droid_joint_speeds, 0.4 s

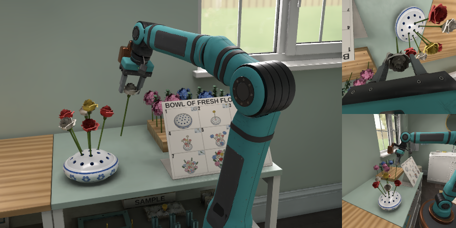R joints -32 -20 106 9 72 4, 451 277 1090, 22 33 -92, -47 86 20, 56. Base. Camera -901 122 1423, 95 0 -30, 0 -100 -1

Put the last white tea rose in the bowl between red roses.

[-0.38, -0.03, 0.13, -0.14, -0.21, 0.48, 0.52, 0.000, 0.000, 0.000]
